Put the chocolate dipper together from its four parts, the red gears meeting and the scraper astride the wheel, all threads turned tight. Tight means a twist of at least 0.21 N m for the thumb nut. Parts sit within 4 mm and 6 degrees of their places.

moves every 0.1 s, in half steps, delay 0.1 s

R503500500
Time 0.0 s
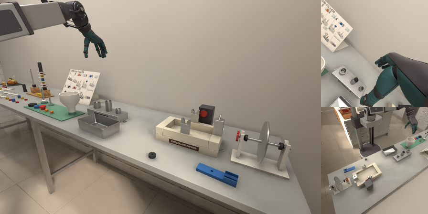C518 R404499483500600501536499593093t515490622i521603619m504605623r487605619l472601598e390458434

hold
Ri501500500r500493502l500498501
Ri502500500m501500500r500464501l501481507
Rm502500500r501442485l504457503
Rm502500500r503438464l509439482
Ri501500500r504460461l509451468
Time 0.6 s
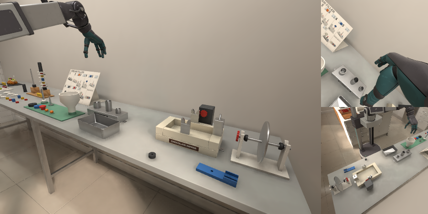C518 R404499483500600501536499593093t515490622i523603619m505605623r487571621l473582605e390458434

Rr503483471
Rr501496487l503492484
Rl502498494
Rr500500498 B501497500
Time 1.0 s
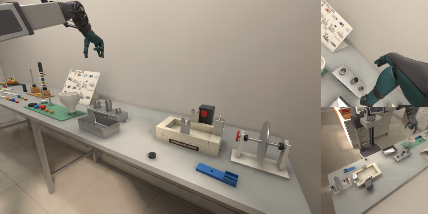C518 R404499483500600501536499593093t515490622i524603619m506605623r491532581l481533574e390458434

Rr500500498l501500498 B504488500
B508476500
B512465500
R507502502 B515456500
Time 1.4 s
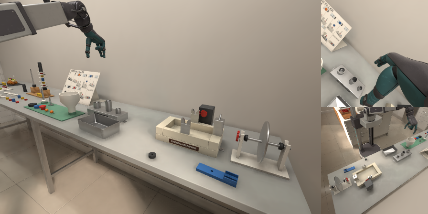C518 R409499483501600501536499593093t515490622i524603619m506605623r491532578l481532571e395458433

B518448500
B520441499
B521438499
B522437500
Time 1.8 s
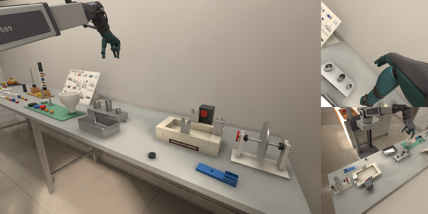C518 R432499482501600501536499593093t515490622i524603619m506605623r491532578l481532571e417458433

B521439500
B520442500
B517448500
B514458500
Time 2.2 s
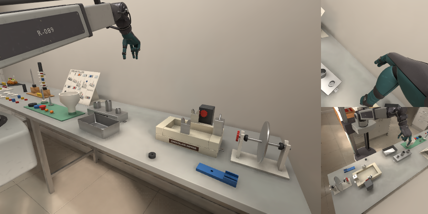C518 R460499481500600501536499593093t515490622i524603619m506605623r491532578l481532571e445458432

B511467499
B508478500
hold
hold
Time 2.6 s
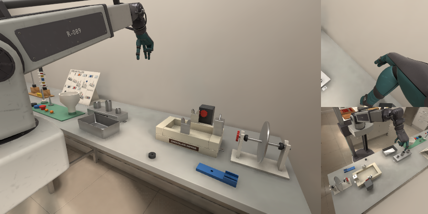C518 R476499480500600501536499593093t515490622i524603619m506605623r491532578l481532571e460458431

hold
hold
hold
R478520496496490501500t500502500i500499500m500499500
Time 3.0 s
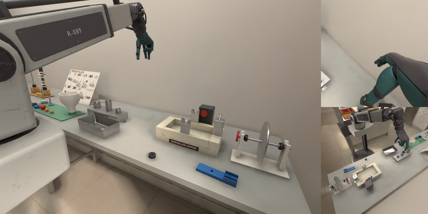C518 R475499480501600501536499593093t515490622i524603619m506605623r491532578l481532571e460458431

R450540491491478502500t500505500i500496501m500495500
R428556488489470502500t500508500i500493502m500492500
R421562487486466502500t500510500i500491503m500490500
R417566488484466500500t500511500i500491503m500489500
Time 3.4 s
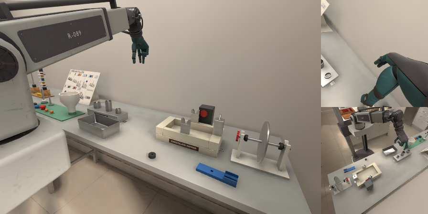C518 R466506479500600495524504597090t515495622i524600620m506601623r491532578l481532571e456463431

R414566488484464500500t500511500i500491502m500489500
R416568486484464500500t500511500i500491501m500489500
R419566486485466498500t500509500i500490501m500489500
R416568486485466498500t500507500i500490500m500488500
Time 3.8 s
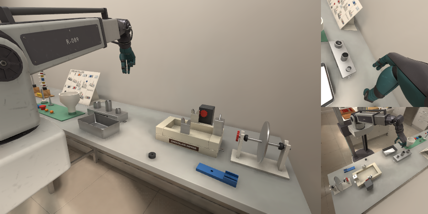C518 R448521475504599485498516599065t515508622i524588623m506587623r491532578l481532571e445473432

R416570486485464498500t500505500i500490500m500488500
R416570486486464496500t500505500i500492500m500493500
R417570485488466495500t500506500i500495500m500495500
R419570484486466493500t500507500i500495500m500497500
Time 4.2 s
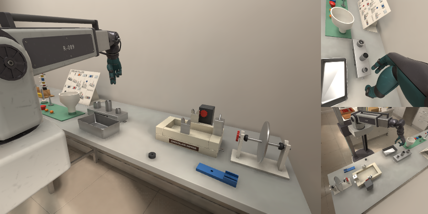C518 R430536472512596476474527593044t515516622i524576623m506574623r491532578l481532571e432484435

R420568485486466493500t500507500i500496500
R420568488488466492500t500507498i499491499m500493498r500499498l501500499
R421570487488464492500t500500499i500498500m500499500r500499500l501500500
R423570485489464491500t500501500
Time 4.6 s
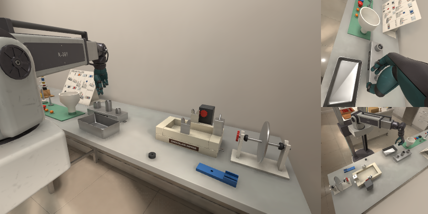C518 R413550468525592471454538580031t515524622i524570623m506570623r491532578l481532571e417495437

R429568486491466492500
R436568487492466491500
R445566490492466491500
R461558492494470490500
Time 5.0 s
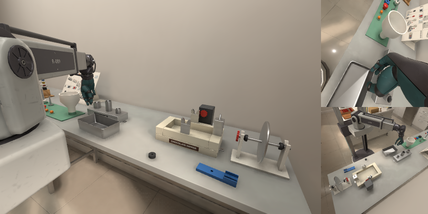C518 R397565465539588473438547563030t515524622i524570623m506570623r491531578l482532571e401507439

R475548496495476491500
R490538498496484496500
R497530500499492499500
R500518500500496500500
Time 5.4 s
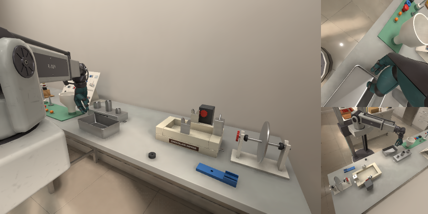C518 R391576464550584477432554549030t515525622i524570623m506570623r491531578l482532571e393516440

hold
R503500500
hold
hold
hold
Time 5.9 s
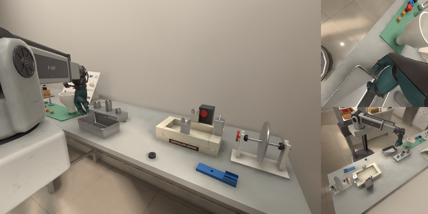C518 R391578464550584478431554548030t515525622i524570623m506570623r491531578l482532571e392518440

hold
R504498502
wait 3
R501512501t500503500i500495500m500496500
R501524504t500505500i500493500m500495500
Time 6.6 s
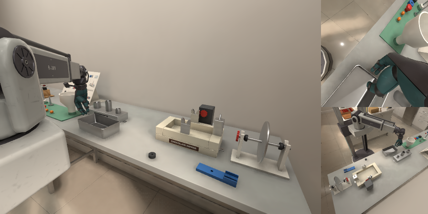C518 R391578464550584478431554548030t515525622i524570623m506570623r491531578l482532571e393518441

R501530504i500493499m500495500
R501530504t500504500m500495500
R503530503500502500500t500504500
R501526501t500504499i500498500m500498499r500500499l501500500
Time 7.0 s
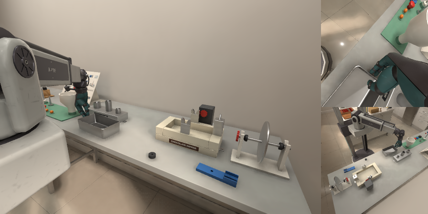C518 R391584465550584478431554548018t516530622i524562623m506564623r491531578l482532571e393523441

R501518501t501516494i499492498m500493496r500499497l501500497
R503512500t499501500i500501500m501500500r500500499l501500500
R503508500t500507498i499499500m500496499r500500498l501500499
Rt501512495i499497499m500494498r500499496l501499497
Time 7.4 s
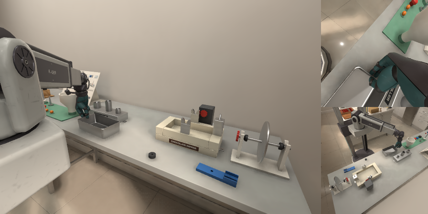C518 R391588465550583477431554548005t516538620i523558622m506559621r492531577l482532569e392527442

Rt502514494i499494498l502499496
Rt499493503i501503501m500505502r500501502l500501502
Rt499490503i501505501r500501503l500501502
Rt500501501i500503501m500501501l500501504
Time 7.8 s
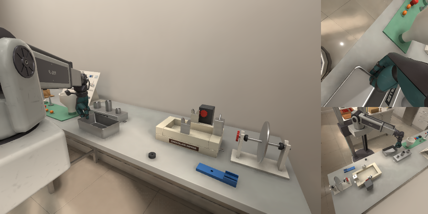C518 R391589465550584478431554548004t516540620i523559622m506558621r492530575l482531567e392527442

Rt503524489i498490497m499488495r500500498l501500499
Rt507541476i497479493m499478489r500499496l501499496
Rt500495502i501499500m500502501r500500501l500501501
Rt501510496i500496499m500495498r499500500l500500502
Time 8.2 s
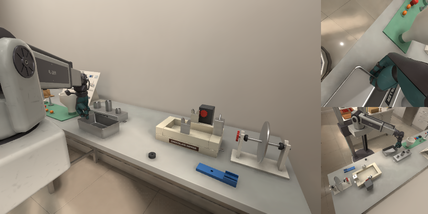C518 R391589465550584478431554548001t515542620i523558622m505558622r492531576l482532568e392527442

Rt504527485i498487496m501487493r500500497l501500500
Rt507540471i496479492m499479488r500499496l502499496
Rr500499496
Rt507540470i496479490m498478488r500499496l502500496
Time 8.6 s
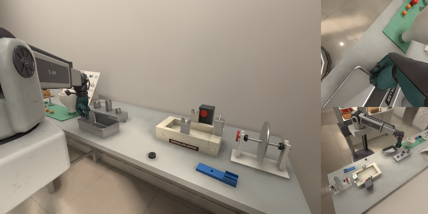C518 R391589465550584478431554548000t516542620i524556622m507556621r492530574l483531567e393527442

R503498500500500500500i496480491r500499496l501499496
Ri496479491r500499496l501499496
Rr500499496l501499501
Rm499480488
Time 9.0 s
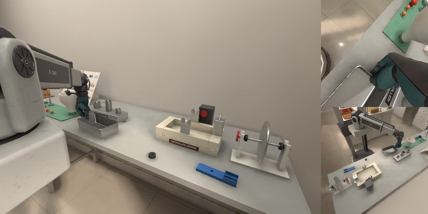C518 R391589465549584478431553548000t515542620i523557622m506555621r492529571l484530561e393527441

hold
hold
Ri495478490
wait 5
R501472501
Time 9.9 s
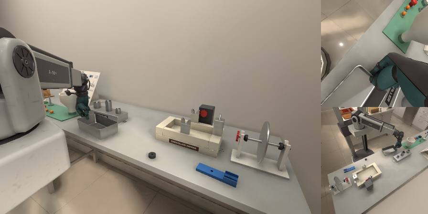C518 R391589465549584478431553549000t516542620i523556622m506555621r492529570l484530562e393527441

R501444501
R501432499
R501434499
R501458501
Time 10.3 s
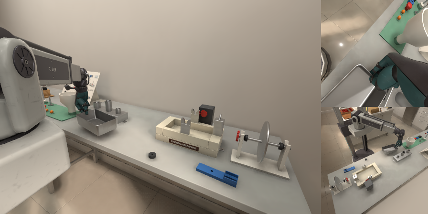C518 R391580465549584478431553549000t516542620i523557622m506555621r492529570l484530562e393519441

hold
hold
hold
R517488498499498499500
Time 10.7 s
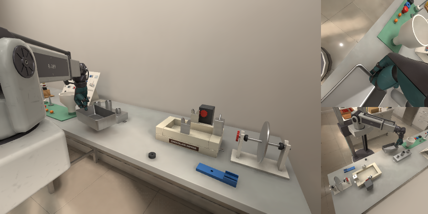C518 R391575465549584478431553549000t516542620i523557622m506555621r492529570l484530562e393515441

R536478495499494499500
R561474491500494497500
R586472488500494497500
R600472486500494497500
